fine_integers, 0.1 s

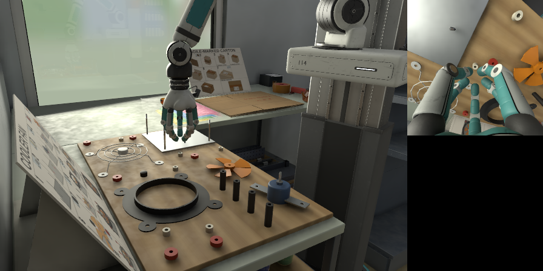R 449 -291 905, 0 0 -100, 64 76 0, 26, tips 0 -21 147, 19 -6 147, 13 17 147, -13 17 147, -19 -6 147. Base. Camera 1072 445 1243, -66 -67 -33, -71 70 1
44891,-29082,90472,-10779,-29484,46,2611,0,-2072,14654,1949,-643,14654,1266,1704,14656,-1268,1702,14657,-1947,-623,14654,0,0,0

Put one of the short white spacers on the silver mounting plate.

44963,-28969,88283,-10777,-29484,47,2617,0,-2014,14617,1985,-649,14670,1238,1658,14671,-1239,1656,14671,-1982,-629,14669,-4,2,0
